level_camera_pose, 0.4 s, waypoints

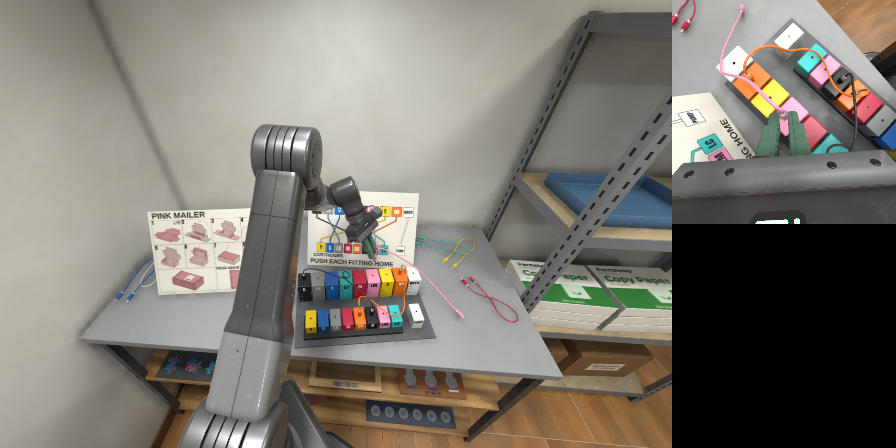R 119 607 607, 40 86 -32, -61 -2 -80, 10. Base. Head -38 39. Camera 791, 0 62 78, 100 0 0
R530652402540586468439498420010 B500500500 E500500

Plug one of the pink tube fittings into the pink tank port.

R529664401540584465438498422000
